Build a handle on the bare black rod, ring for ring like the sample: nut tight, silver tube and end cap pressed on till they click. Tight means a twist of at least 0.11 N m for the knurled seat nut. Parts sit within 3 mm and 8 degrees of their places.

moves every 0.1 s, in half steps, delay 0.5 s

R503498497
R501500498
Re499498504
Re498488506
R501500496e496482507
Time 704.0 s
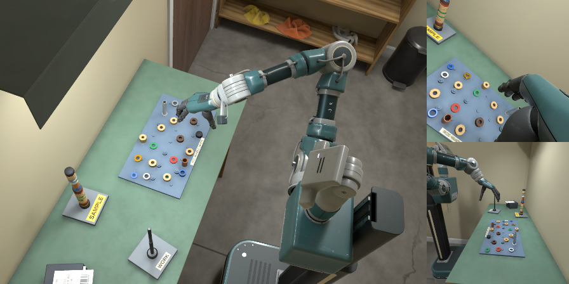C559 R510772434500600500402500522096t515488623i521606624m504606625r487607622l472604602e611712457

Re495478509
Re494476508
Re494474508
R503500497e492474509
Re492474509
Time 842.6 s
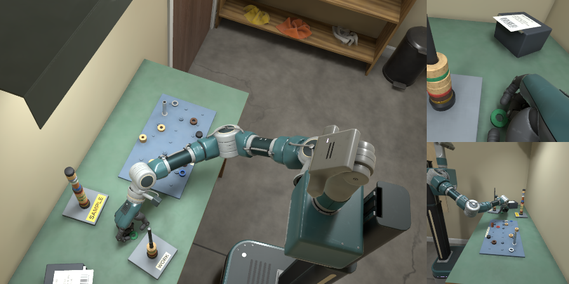C559 R463830356526591469423500436024t516520606i516574608m507543574r490540566l479539559e539789427

R498510496
R497510497
R497510497
R501500498i500501500
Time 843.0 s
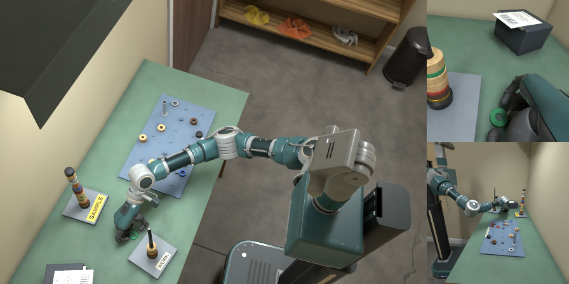C559 R462832356526591469423500437024t516520606i516574608m507543574r490540566l479539559e539790426

hold
hold
Ri500501501
hold
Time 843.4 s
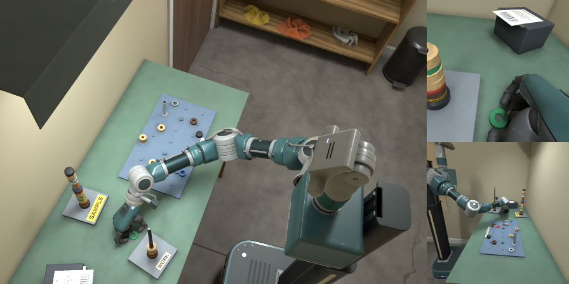C559 R461834355526591468423500436024t517520606i517573607m507543574r490540566l479539559e539790425

hold
R503502500
R503504500
R503506497
hold
Ri499501501
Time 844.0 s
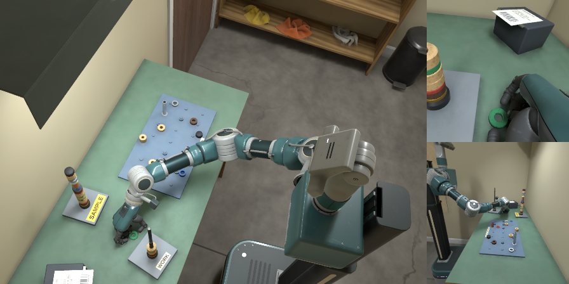C559 R461833355526591468423500437024t516520606i517574607m507543574r490540566l479539559e539790425

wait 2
R504506498
Rt500502500i500498501
Rt501507500i501492500
Ri500496500
Rt499502500m500500499r500500499
Rt499504499i500497499m500500497r500500497l501501498
Rt500504499i501495499
Rt500505499m500500497r500500497l501500497
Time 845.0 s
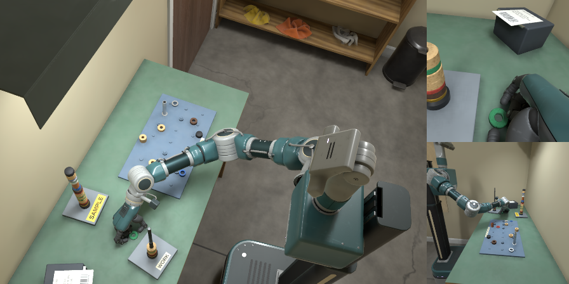C559 R461833355526591468423500437023t517520606i516573607m507543574r490540566l479539559e539790425

Rt500505499i501495499m500500497r500500497l500500498
Rm500500497r500500497l500500498
Rt500506499m500500497r500500497l500500498
Ri501494499m500500497r500500497l500501498
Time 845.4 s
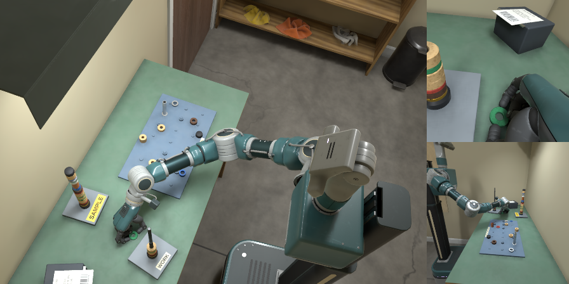C559 R461834355526591468423500437015t517526605i517568607m507543572r490540564l479539558e539790425

R504502498
R504494498m500500497r500501497l500501498
R503482497
R501462498502504501500t500505499i500495498m500501498l500501498
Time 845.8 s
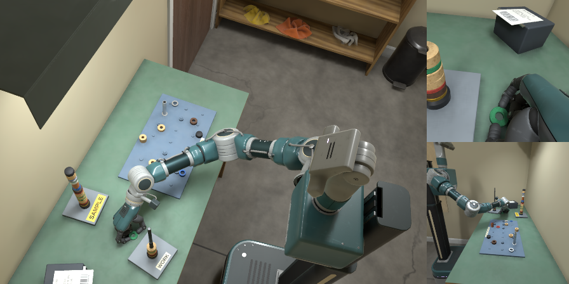C559 R461834355526591468423500437014t518527606i518567607m507543568r490540561l479539555e539790425

R501446498502510501500t500503499i500497499r499501499
R505426497500516500500t500502499i500498499m500501500r499502500l500501500
R509408495500520500500m500500502r499501501l500500501
R514398493500522500500r500500502
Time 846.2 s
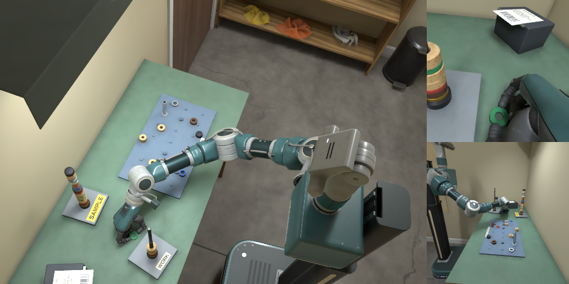C559 R462833355526591469423500437013t517527606i518567608m507543565r491540558l479541553e539790425

R516396490500522500500t500503499i500497499r500500501
R516396490500522500500i500496498m500500499e489460522
R516394490500522500500t501504498m500501498r500501499l501500499
R516394490500522500500t501505498i501495498r500501498
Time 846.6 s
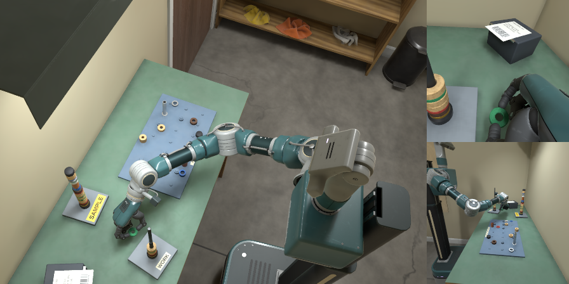C559 R462820355523591467418500443014t517527606i517567608m507544564r490542557l478542552e539787428

R516394490500522500500t500506498l500500499
R517394488500522500500m500500499
R520398488500522500500t500507498i501494498
R534412481500522500500
